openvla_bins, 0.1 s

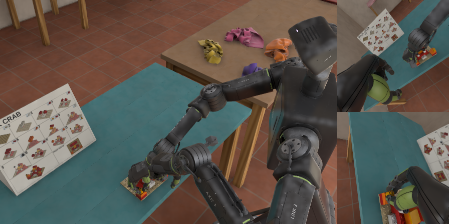R -109 304 1318, 4 75 66, -99 13 -9, 6, tips 15 35 124, 24 54 125, 6 57 125, -10 43 56, -22 42 51. L -6 206 1028, -3 75 66, 73 47 -49, 25, tips 14 -19 124, 15 -75 125, 6 -43 74, -10 -40 66, -21 -39 60. Base. Camera 1164, 4 -76 -65

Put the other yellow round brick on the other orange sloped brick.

128 128 128 128 128 128 0 128 128 128 128 128 128 128 128 128 128 128 128 128 128 128 128 128 128 128 128 128 66 128 128 128 128 128 128 128 128 128 128 128 128 128 128 128 128 128 128
